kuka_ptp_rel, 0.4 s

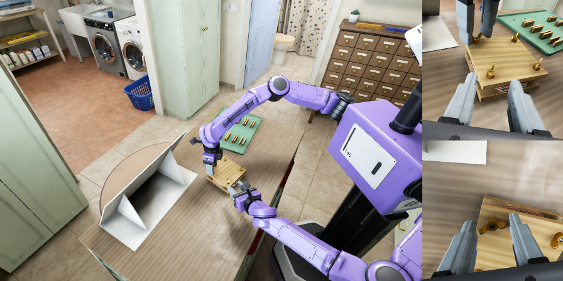R joints 109 23 48 61 -32 -84 -102, 636 -224 77, -1 1 -100, -48 -88 0, 42. L joints 74 29 87 86 128 24 -69, 565 -92 89, 20 -91 -37, -98 -22 0, 40. Torso joints 777. Base. Camera 771 449 868, -14 -73 -67, -98 20 -1

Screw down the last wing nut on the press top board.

R: PTP_REL {A1 -4.34, A2 2.57, A3 9.05, A4 -0.57, A5 -5.76, A6 -4.99, A7 -43.58}
L: PTP_REL {A1 0.14, A2 -0.06, A3 -0.08, A4 -0.01, A5 -0.02, A6 -0.02, A7 0.15}
